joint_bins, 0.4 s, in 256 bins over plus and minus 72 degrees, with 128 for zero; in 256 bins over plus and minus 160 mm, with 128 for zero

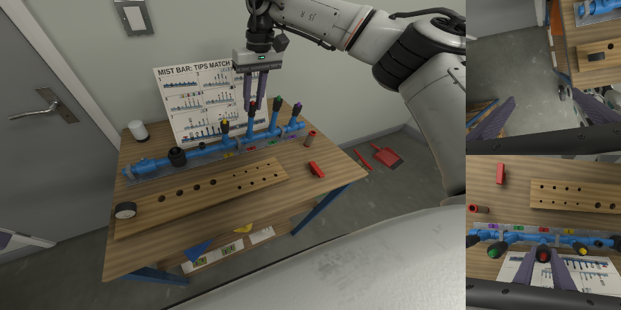R joints 102 32 -89 67 -83 101 38, 567 -233 184, 0 0 -100, 3 100 0, 30. L joints 119 86 -95 122 105 -109 39, 319 385 190, 0 0 -100, 0 -100 0, 128. Torso joints 362. Base. Head -18 49. Camera 144 -24 468, 63 -21 -75, -31 -95 0

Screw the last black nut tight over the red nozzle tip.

131 128 123 127 132 126 207 0 128 128 128 128 128 128 128 255 128 128 128 128 128 128
